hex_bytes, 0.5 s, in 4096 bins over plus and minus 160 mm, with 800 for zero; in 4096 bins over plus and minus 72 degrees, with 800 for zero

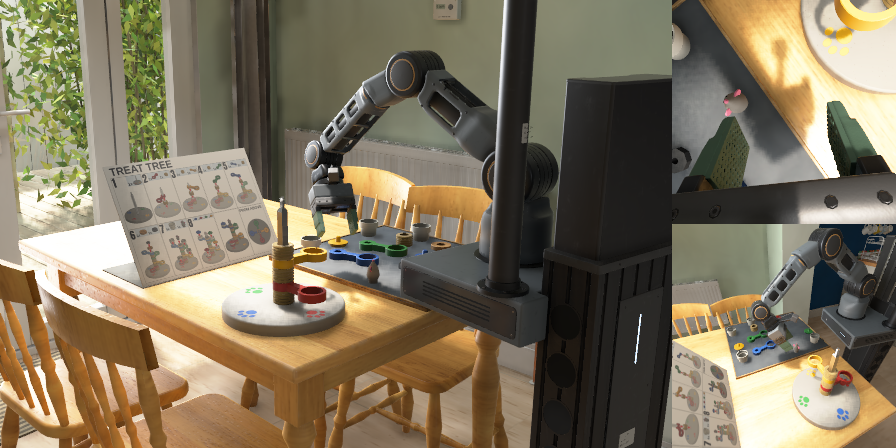R 4 458 1700, 17 81 -57, -95 -1 -31, 69. Base. Camera 592, 0 25 97, 100 0 0

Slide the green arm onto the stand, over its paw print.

4142526F08CD55461E395800800800
